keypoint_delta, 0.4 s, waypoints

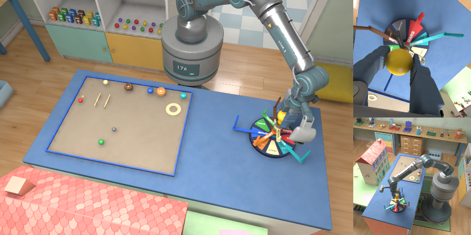R 408 852 540, 1 100 0, -2 0 -100, 51. Base. Camera 1009, -1 83 56, 100 1 0

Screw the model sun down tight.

R493501498513499497484501510 B500500500
